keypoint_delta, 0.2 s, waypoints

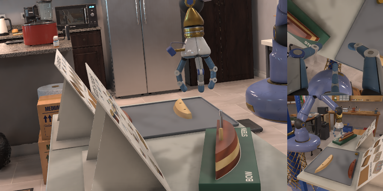R 141 287 1322, 1 99 -13, -4 13 99, 76, tips 0 -46 146, 40 23 147, -40 23 146. Base. Camera 441, -2 22 97, 100 9 0

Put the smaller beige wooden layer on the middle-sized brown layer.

R493529598441511545547493503t500503500i498498500m502498500 B500500500
